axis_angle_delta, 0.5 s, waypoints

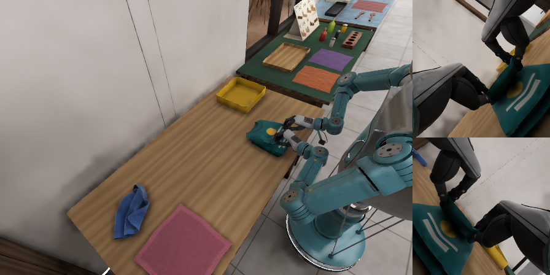R 440 -46 896, 67 6 -74, 70 27 66, 2, tips 16 30 124, 22 47 125, 6 47 125. L 437 62 895, 67 -7 -74, -70 27 -66, 2, tips 16 -31 124, 22 -48 125, 4 -47 125. Base. Camera 243 789 1719, 45 -49 -75, -78 -62 -7

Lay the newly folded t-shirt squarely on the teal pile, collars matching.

right position: -1.7 -0.2 -1.1; gripper: 0.0; thumb: 0.3 2.9 -1.1; index: -0.4 -2.0 -1.0; middle: -0.1 -1.0 -0.6
left position: -1.6 -0.1 -1.2; gripper: 0.0; thumb: 0.2 -2.9 -1.2; index: -0.3 2.0 -0.9; middle: 0.1 0.9 -0.6
base: 0.0 0.0 0.0
